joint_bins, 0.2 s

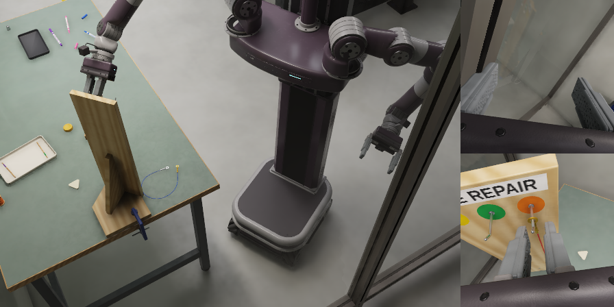R joints 36 30 29 79 -89 -39 -125, 596 -403 435, 79 20 -57, 24 -97 0, 21. L joints 122 102 -8 111 -113 -75 173, 160 404 197, 99 11 -7, 12 -95 27, 94. Torso joints 930. Base. Camera 1260 586 1575, -50 -35 -79, -55 83 -3

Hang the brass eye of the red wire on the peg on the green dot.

128 128 128 128 128 128 128 0 128 128 128 128 128 128 128 255 128 128 128 128
